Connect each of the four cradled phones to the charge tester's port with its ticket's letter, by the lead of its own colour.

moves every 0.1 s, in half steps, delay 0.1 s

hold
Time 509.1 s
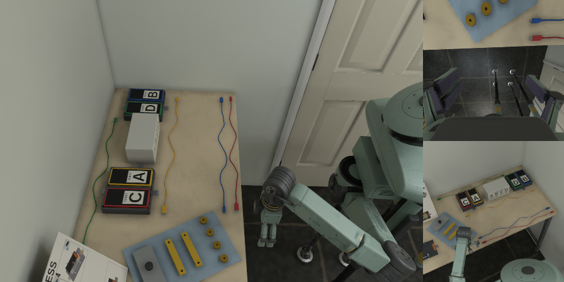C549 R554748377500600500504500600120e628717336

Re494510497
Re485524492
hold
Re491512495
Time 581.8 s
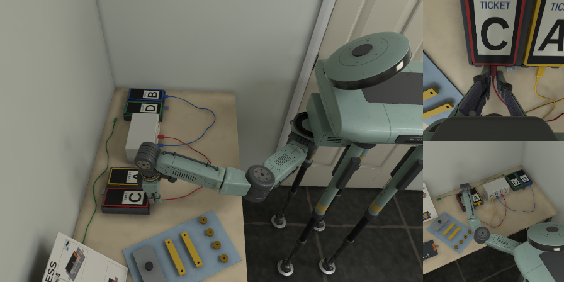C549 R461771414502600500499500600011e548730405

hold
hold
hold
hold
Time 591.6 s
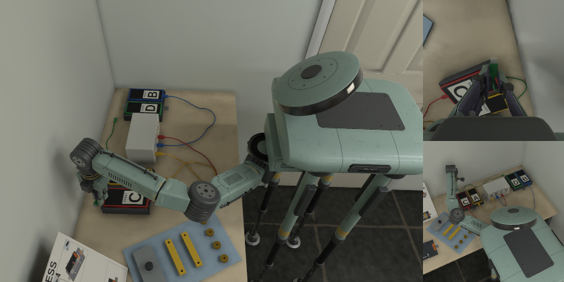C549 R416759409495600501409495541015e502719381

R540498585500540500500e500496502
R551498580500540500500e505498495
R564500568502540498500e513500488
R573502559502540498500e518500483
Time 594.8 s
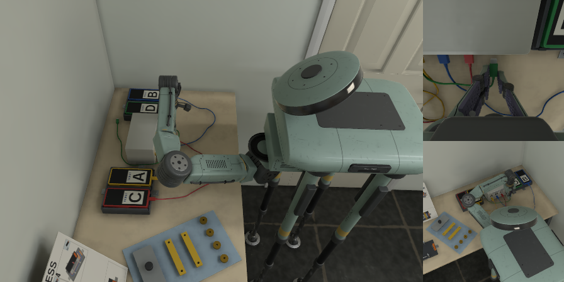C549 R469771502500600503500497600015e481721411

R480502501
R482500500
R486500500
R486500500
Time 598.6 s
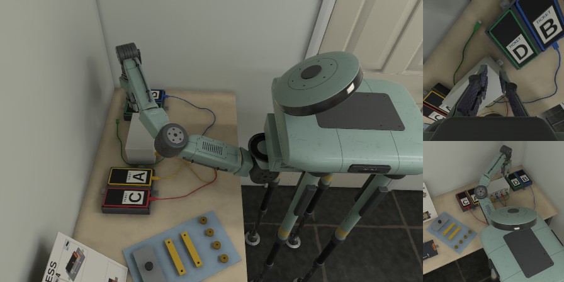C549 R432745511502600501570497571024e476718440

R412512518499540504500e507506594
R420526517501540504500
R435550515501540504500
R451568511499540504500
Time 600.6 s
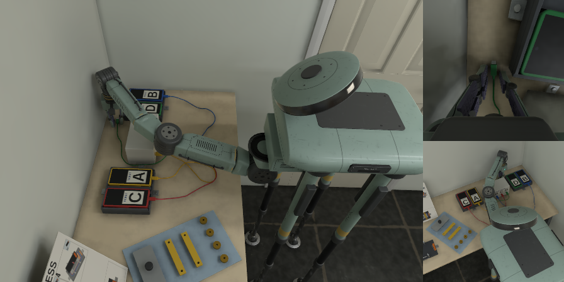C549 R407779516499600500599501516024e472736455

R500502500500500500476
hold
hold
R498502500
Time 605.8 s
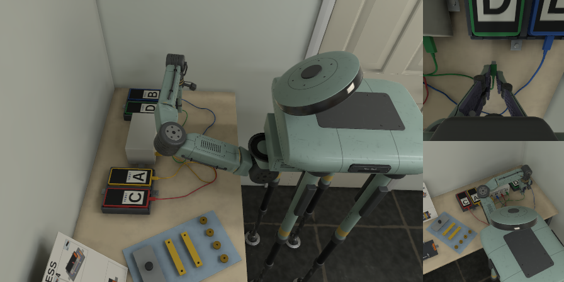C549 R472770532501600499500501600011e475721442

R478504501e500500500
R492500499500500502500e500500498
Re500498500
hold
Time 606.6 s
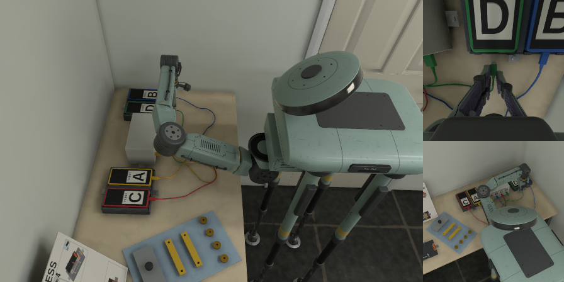C549 R467771532500600500500500600011e474722443

R482500500
R486500500
R488500500
R488500500
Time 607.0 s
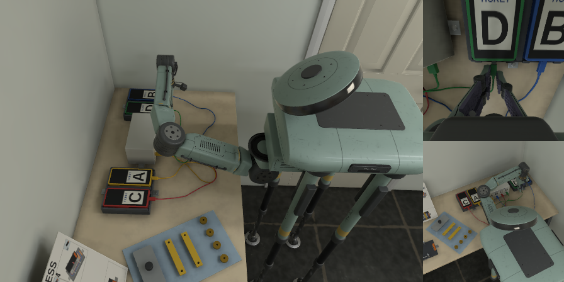C549 R463771532500600500499500600011e474723443

R488500500
R486500500
R486500500
hold
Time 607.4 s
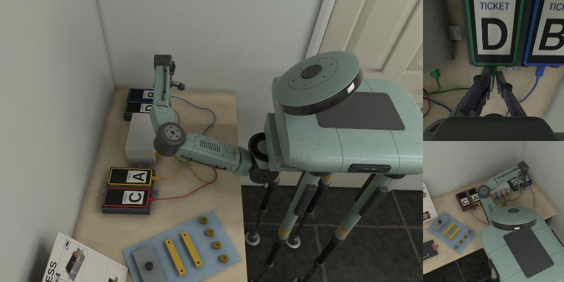C549 R461771532500600500500500600011e474724444

R490500499
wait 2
R494502501
R498502500501500504513
hold
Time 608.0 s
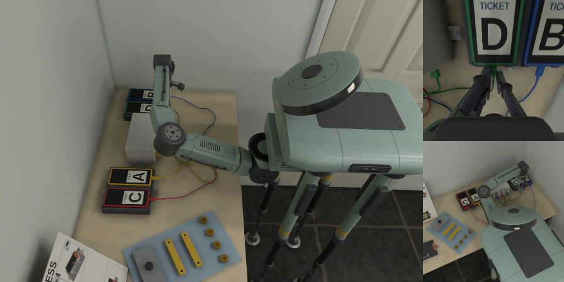C549 R461771532501600500499500600011e474724444

hold
R502500500
R502498500500500500500
hold
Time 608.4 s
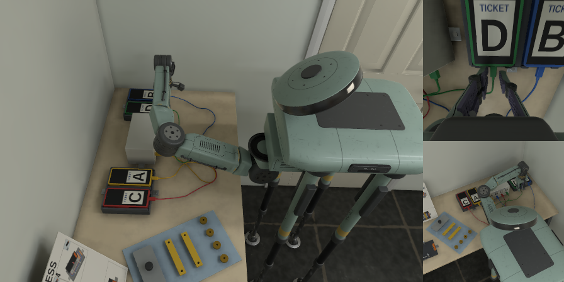C549 R461771532500600500499500600024e474724444

hold
hold
hold
R504486499
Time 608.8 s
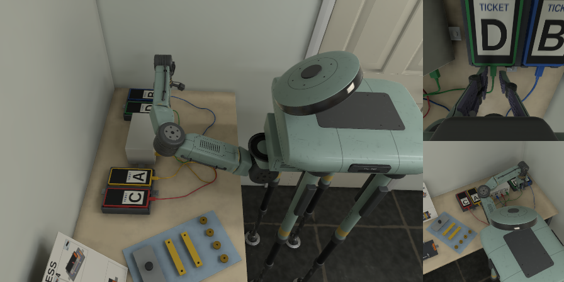C549 R461771532500600500500500600024e474724444

R508468499
R516448500e512470502
R526434500500500500516e517460504
R538426501
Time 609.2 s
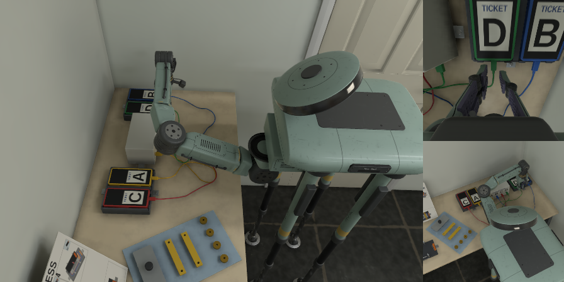C549 R463765532500600500499500600024e475721444

R546426500
R546434500
R538446501
R528462500
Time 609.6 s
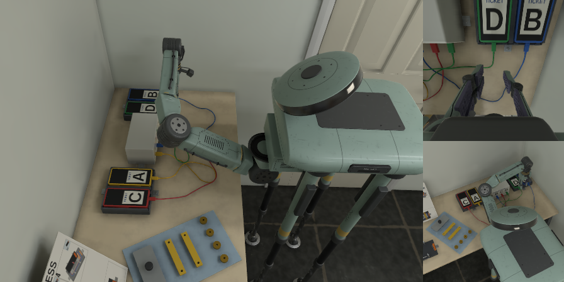C549 R472750532499600500500500600040e478713445

R520474499e510480503
R510486501
hold
hold
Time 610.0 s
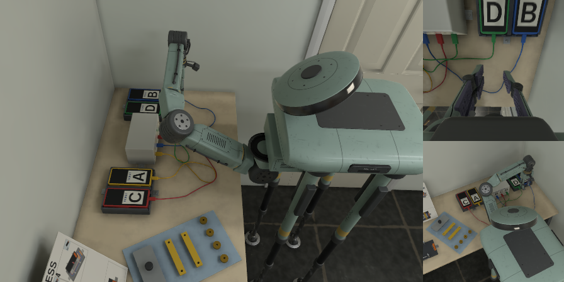C549 R476744532499600500499500600040e481709446

R500502498
hold
R500500500
hold
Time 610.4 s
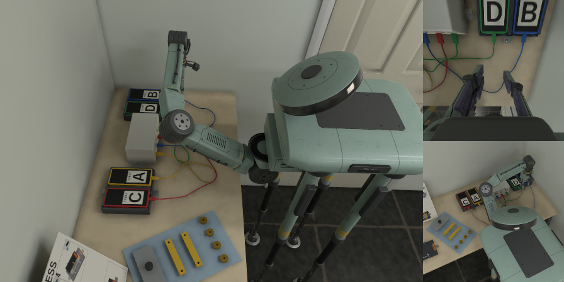C549 R476744532500600500499500600040e480709446

hold
hold
hold
hold
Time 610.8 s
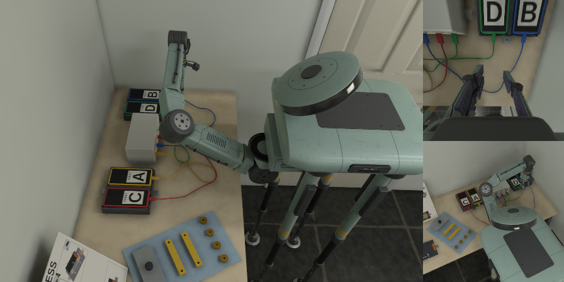C549 R476744532500600500499500600040e481709446

hold
hold
hold
hold
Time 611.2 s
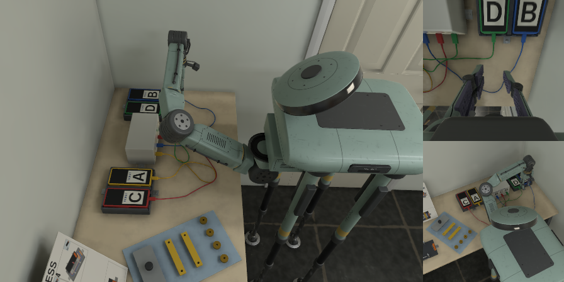C549 R476744532500600500499500600040e481709446

done
